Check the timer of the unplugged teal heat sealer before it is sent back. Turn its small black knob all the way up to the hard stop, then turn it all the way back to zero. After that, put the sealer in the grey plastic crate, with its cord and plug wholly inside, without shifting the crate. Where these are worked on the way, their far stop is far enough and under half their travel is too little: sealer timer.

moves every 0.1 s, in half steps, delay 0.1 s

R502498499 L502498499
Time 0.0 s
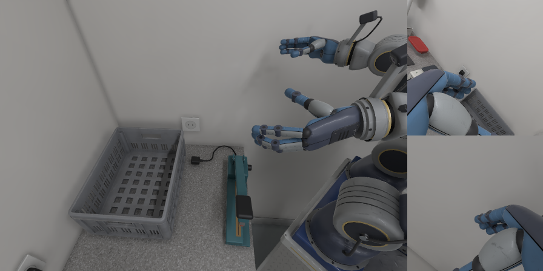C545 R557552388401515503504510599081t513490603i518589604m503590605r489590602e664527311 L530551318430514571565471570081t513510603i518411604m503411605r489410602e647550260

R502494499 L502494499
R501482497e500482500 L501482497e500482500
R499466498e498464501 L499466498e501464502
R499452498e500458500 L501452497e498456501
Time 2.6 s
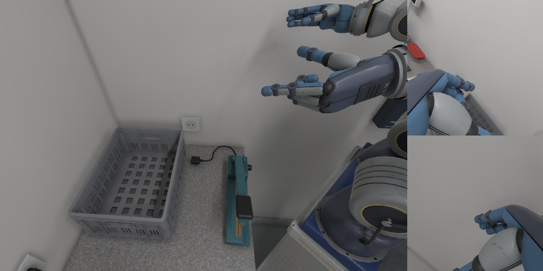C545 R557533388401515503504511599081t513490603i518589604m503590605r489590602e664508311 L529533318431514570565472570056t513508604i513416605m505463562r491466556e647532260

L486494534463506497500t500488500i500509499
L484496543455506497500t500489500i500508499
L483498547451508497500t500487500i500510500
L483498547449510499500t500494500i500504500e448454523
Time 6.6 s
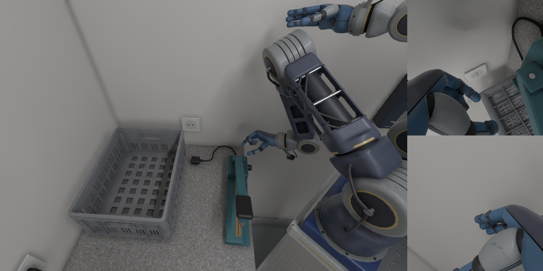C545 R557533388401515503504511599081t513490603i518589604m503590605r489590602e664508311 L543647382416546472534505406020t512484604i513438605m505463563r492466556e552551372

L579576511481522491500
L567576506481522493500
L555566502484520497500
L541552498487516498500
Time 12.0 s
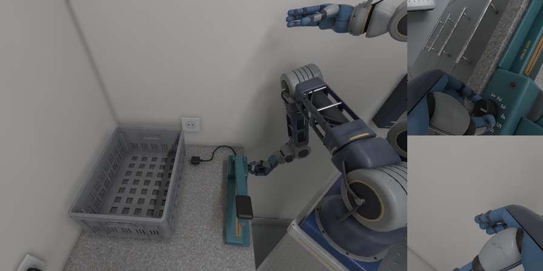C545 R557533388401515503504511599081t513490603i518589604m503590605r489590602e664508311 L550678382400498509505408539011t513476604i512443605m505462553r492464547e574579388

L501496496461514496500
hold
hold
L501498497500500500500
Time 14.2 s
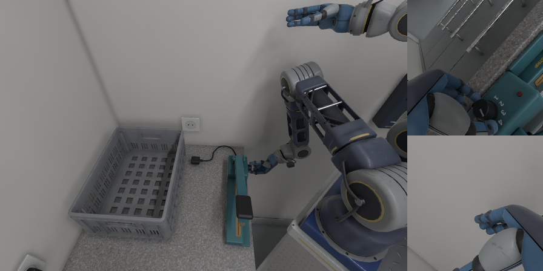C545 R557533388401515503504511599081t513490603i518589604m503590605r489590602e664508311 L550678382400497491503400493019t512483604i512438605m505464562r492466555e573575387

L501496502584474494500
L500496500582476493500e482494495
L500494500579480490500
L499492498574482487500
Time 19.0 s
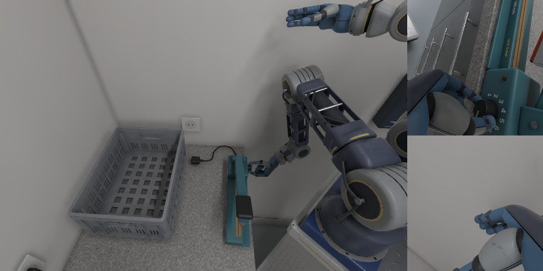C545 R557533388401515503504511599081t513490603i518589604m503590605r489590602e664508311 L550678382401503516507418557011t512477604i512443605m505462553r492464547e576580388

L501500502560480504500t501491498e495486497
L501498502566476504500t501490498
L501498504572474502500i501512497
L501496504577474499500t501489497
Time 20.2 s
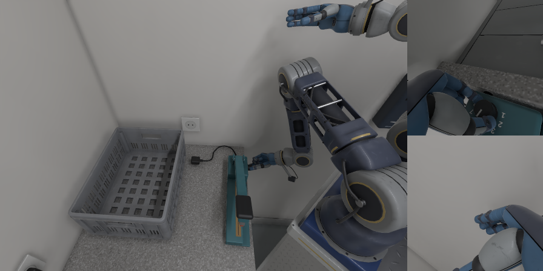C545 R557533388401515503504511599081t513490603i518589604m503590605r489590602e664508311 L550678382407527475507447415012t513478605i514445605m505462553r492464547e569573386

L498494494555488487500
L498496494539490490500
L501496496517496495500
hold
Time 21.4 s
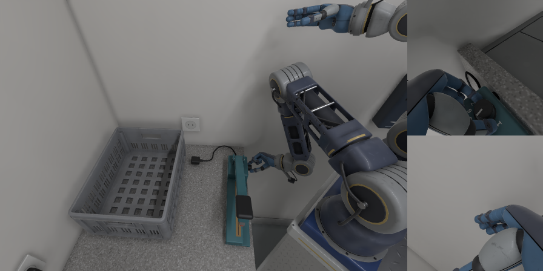C545 R557533388401515503504511599081t513490603i518589604m503590605r489590602e664508311 L550678382414547482512485402019t512482605i514440605m505462553r492464547e564576385

Li499499500m500501506r500502506
L502500499496500501500m500500505
L502500499479504507500m500500504r500500503
L502500499460508513500t500499500
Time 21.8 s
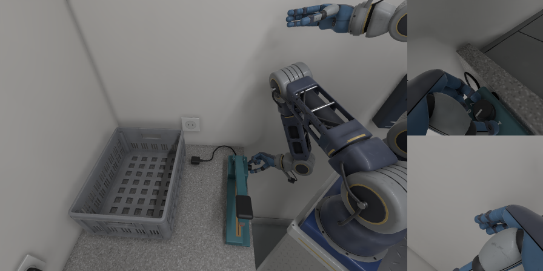C545 R557533388401515503504511599081t513490603i518589604m503590605r489590602e664508311 L550678382413545481512482402021t512484605i513438605m505463560r492466554e564576385

L504502499444512516500
L504504499436514516500
L504504499429516514500
L502502499423518514500
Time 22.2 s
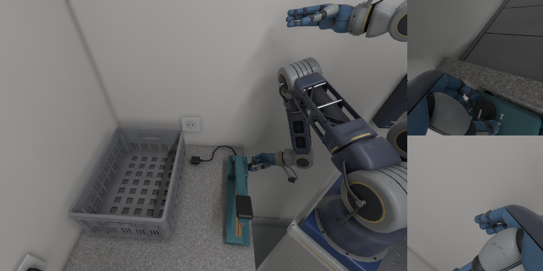C545 R557533388401515503504511599081t513490603i518589604m503590605r489590602e664508311 L550678382407524474508443418020t513483605i513438605m505464562r492466555e570573386

L501502497420522513500e520500504
L503502495419524509500
L503502495418524507500
L503500495420524504500e508516504
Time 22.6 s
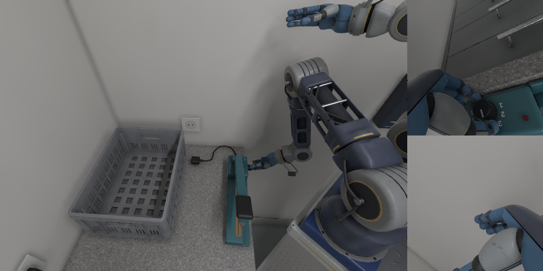C545 R557533388401515503504511599081t513490603i518589604m503590605r489590602e664508311 L550678382402502483504406466020t513483605i513438605m505464562r492466555e575573387

L503500495425524501500
L500498494430522499500
L501498496441520500500
L501498496451518499500
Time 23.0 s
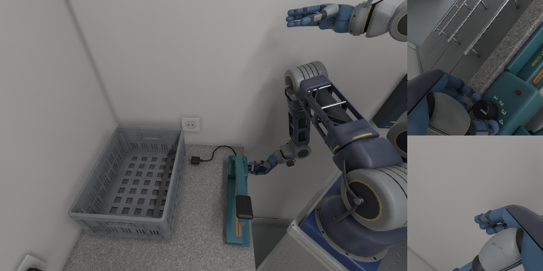C545 R557533388401515503504511599081t513490603i518589604m503590605r489590602e664508311 L550678382400497501503402520020t513483605i513438605m505464562r492466555e577576388

L501498496470510499500
hold
hold
Lt500494500i500504500
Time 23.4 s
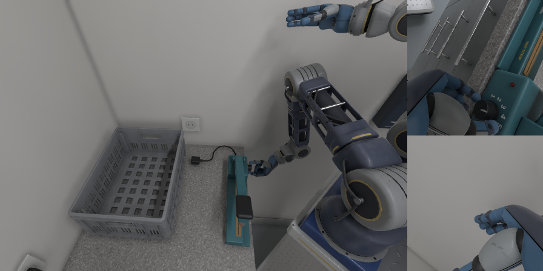C545 R557533388401515503504511599081t513490603i518589604m503590605r489590602e664508311 L550678382400498507504407537020t513483605i513438605m505464562r492466555e577578388

hold
Lt500495500i500504500
Lt500495500i500504500
Lt500500499i500504500
Lt500499500i500501500
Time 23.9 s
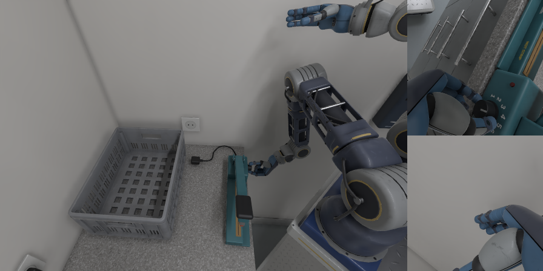C545 R557533388401515503504511599081t513490603i518589604m503590605r489590602e664508311 L550678382400498507505407537012t513478605i513442605m505464562r492466555e577578388

Lt501494498i501505498m500500499
Lt501488497i502510497m500500497r500500497
Lt501486496i502512497
Lm500500497
Lt501488497m500500497r500500498
Lr500500498
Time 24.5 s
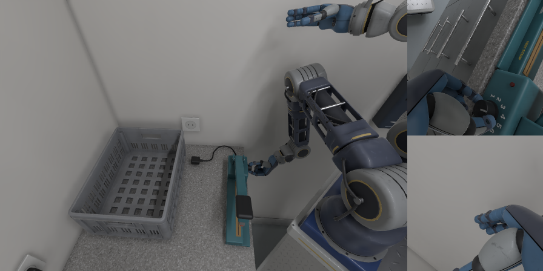C545 R557533388401515503504511599081t513490603i518589604m503590605r489590602e664508311 L550678382400498507505407537010t513477604i514444605m505464559r492466552e577578388

L502498499504500499500m500500497r500500498
L500498500521494502500
L501498502540486502500m500500498r500500498e493492498
L501498502555482502500
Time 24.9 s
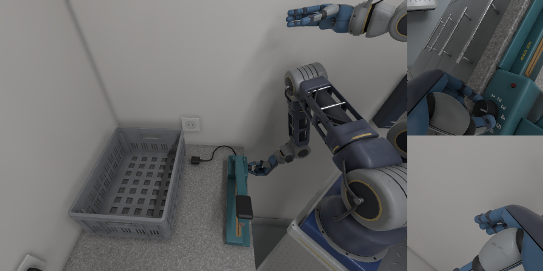C545 R557533388401515503504511599081t513490603i518589604m503590605r489590602e664508311 L550678382400497505504405530010t513476604i514444605m506463555r492466550e577577388

L501498502566478502500m500499498r500499498
L501498502573476500500
L501496502578476496500
L501494502580476494500e488486495
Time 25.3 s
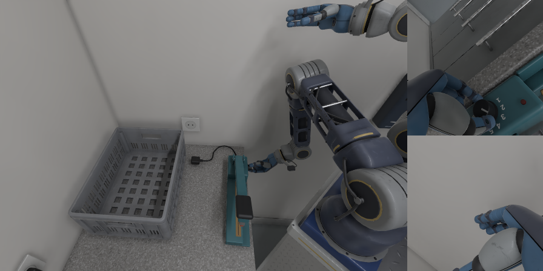C545 R557533388401515503504511599081t513490603i518589604m503590605r489590602e664508311 L550678382401499488504402483011t512477604i514444605m506463553r492465548e577574388

L499494503582476493500t503488497r499499499
L498494501583478491500
L500492500580480487500
L499492498575482485500e469504495
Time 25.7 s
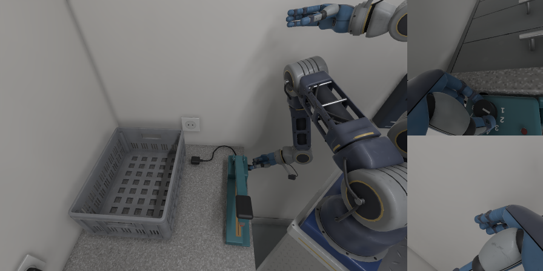C545 R557533388401515503504511599081t513490603i518589604m503590605r489590602e664508311 L550678382405517475506429429011t513477604i514444605m506462553r491464547e574572387

L499494496570484484500
L499494496560486485500
L499494496548488487500
L501496496529494493500
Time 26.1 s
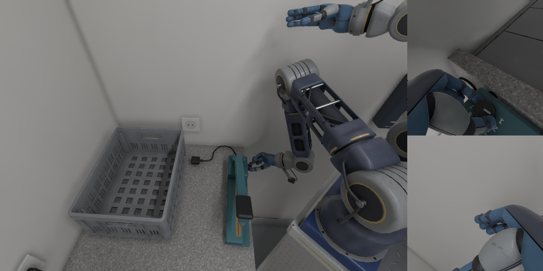C545 R557533388401515503504511599081t513490603i518589604m503590605r489590602e664508311 L550678382411541479510473404011t513477605i514444605m506462553r491464547e568574386

L501498497
L499498498502498499500
hold
Lt504487496i500510497
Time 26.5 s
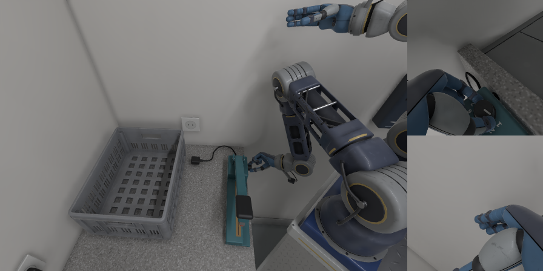C545 R557533388401515503504511599081t513490603i518589604m503590605r489590602e664508311 L550678382413547483512485402011t512477605i514444605m506462553r491464547e566576386

Lt503490497i500508498
Lt501497499i500503499
Lt500501500i501499500
Lt500503500i501497500
Lt500505500i500495500
hold
Lt500504500i499498500m500500501r500501501
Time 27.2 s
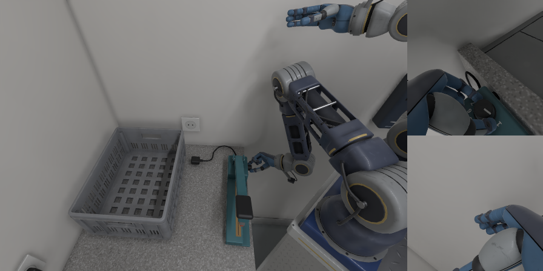C545 R557533388401515503504511599081t513490603i518589604m503590605r489590602e664508311 L549678382414547482512485402016t512481604i514441605m506462553r491464547e566576386

Lm500501505r500501504
L504498499t501501500m500501506r501502505
L506496498t501500500m500501506r501502505
L510494499i499499500m500500504r500501504
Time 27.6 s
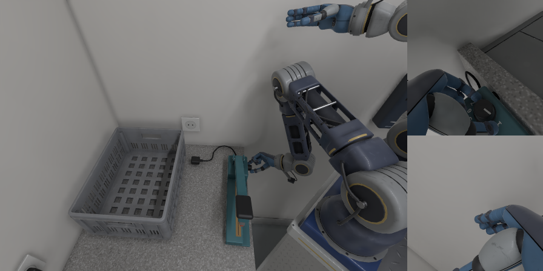C545 R557533388401515503504511599081t513490603i518589604m503590605r489590602e664508311 L550678382414547482512485402020t512484604i513439605m506464558r492466551e566576386

L520488502m500500503r500500503
L531482505r500500502
L542476508506494492500
L549474508512484484500r500500501
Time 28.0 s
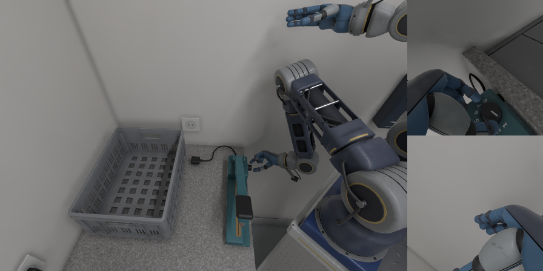C545 R557533388401515503504511599081t513490603i518589604m503590605r489590602e664508311 L554675383414547482512486402020t512484604i513438605m506464562r492466554e569574386

L549474508514476477500
L548478506514470470500
L543486503513466469500
L534492502513464467500
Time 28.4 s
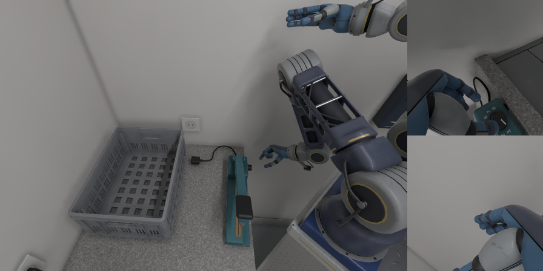C545 R557533388401515503504511599081t513490603i518589604m503590605r489590602e664508311 L565671385427563474527492404021t512484604i513438605m506464562r492466555e567566384

L525494499510462465500
L518494496511460467500
L511490494509460468500
L504482492509462468500e433474460
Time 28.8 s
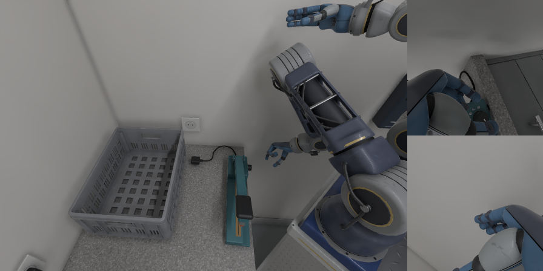C545 R557533388401515503504511599081t513490603i518589604m503590605r489590602e664508311 L571670384455581463552490415021t512484604i513438605m506464562r492466555e558561380

L493462492511462467500
L484440488512460471500
L466420486514462485500
L446412481513464500500
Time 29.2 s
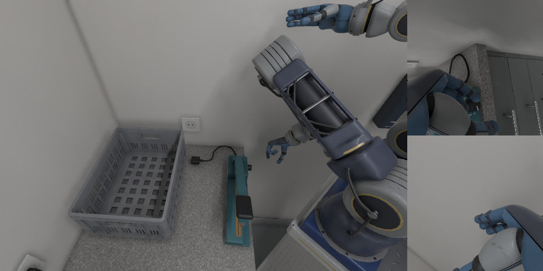C545 R557533388401515503504511599081t513490603i518589604m503590605r489590602e664508311 L571662383488591461571481433021t512484604i513438605m506464562r492466555e544551368

L427424475510462512500
L413444464510460518500e485448440
L407466452509460516500e475466441
L408482441509460510500e471476440
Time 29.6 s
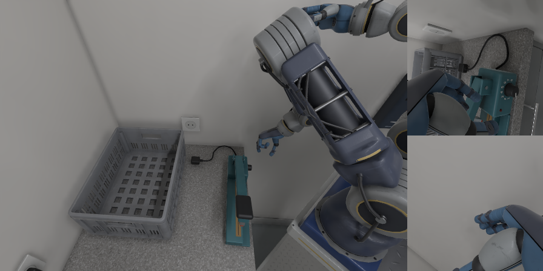C545 R557533388401515503504511599081t513490603i518589604m503590605r489590602e664508311 L556647378493594467589491455021t512484604i513438605m506464562r492466555e540535352

L417492436508464506500e471480440
L431496434508470506500e474484443
L448498441508476504500
L464498453505482503500
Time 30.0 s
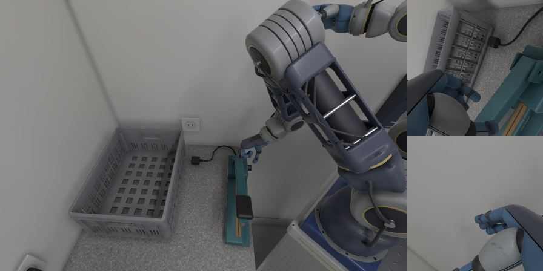C545 R557533388401515503504511599081t513490603i518589604m503590605r489590602e664508311 L537644364496596472598498481021t512484604i513438605m506464562r492466555e533531339

L481498472503490501500
hold
hold
hold
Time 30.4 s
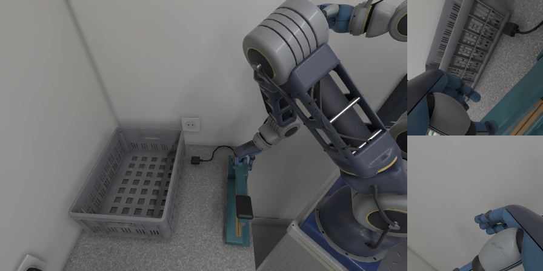C545 R557533388401515503504511599081t513490603i518589604m503590605r489590602e664508311 L532644358498597474599500489021t512484604i513438605m506464562r492466555e532529333

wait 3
L502500499
hold
L502498499
hold
hold
Lt500502501i500496501m500500504r500500501
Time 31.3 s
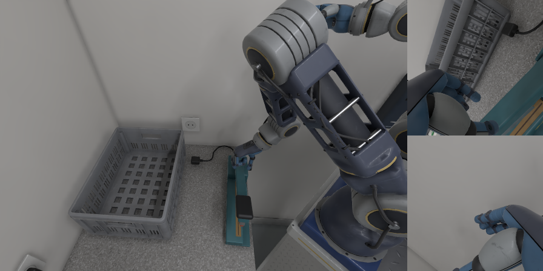C545 R557533388401515503504511599081t513490603i518589604m503590605r489590602e664508311 L532645359497597474599500489021t512484604i513438605m506464562r492466555e532529334

Lt500511501i502487502m499496519r500501512
Lt500520500i504479500m498477536r499493532
Lt500523498i505479498m498456537r498463544
Lm499453523r498448534
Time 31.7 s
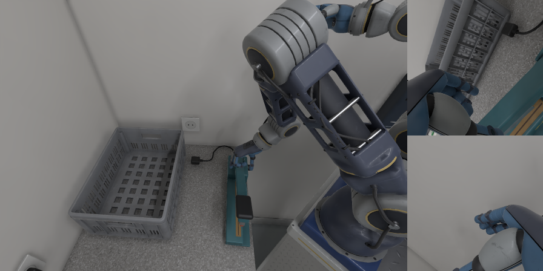C545 R557533388401515503504511599081t513490603i518589604m503590605r489590602e664508311 L532645359497597474599500489049t512498605i515421606m503453591r491465579e532529334

Lm500467506r499454514
Lm500485500r500475500
Li500499500r500489498
hold
